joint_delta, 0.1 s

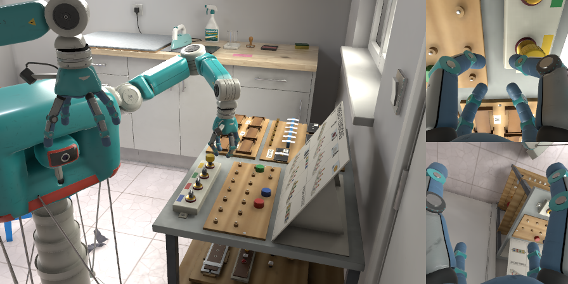R joints 142 42 -101 71 139 -99 -35, 438 -87 1156, 0 0 -100, 0 100 0, 126, tips 0 -73 123, 72 0 123, 0 72 123, -72 0 123. L joints 32 107 -26 120 -74 82 -79, 344 453 884, -1 -1 -100, -34 -94 2, 40, tips 0 27 123, 26 0 123, 0 -26 123, -26 0 123. Torso joints 319. Base. Camera 1072 -431 1450, -60 68 -42, 75 67 2

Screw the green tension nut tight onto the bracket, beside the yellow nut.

R500499500498500499500500 L534455474428469535718500t500499500i500500500m500500499r499500500
